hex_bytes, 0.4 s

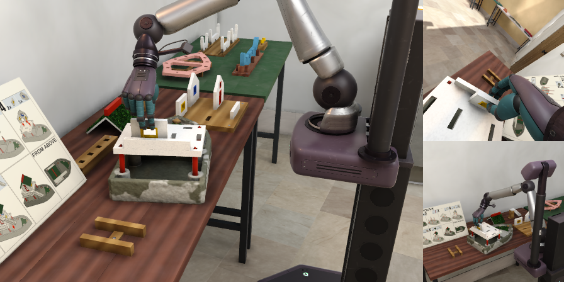R -150 443 1031, 2 100 -1, -11 -1 -99, 6, tips 16 35 124, 25 55 125, 6 57 124, -10 43 56, -22 42 51. Camera 635, 0 43 90, 100 -1 0

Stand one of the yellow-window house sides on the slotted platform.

7FF80279280580C808FFF7F48057FE80280C80C7FD7F37F4800800800800800800
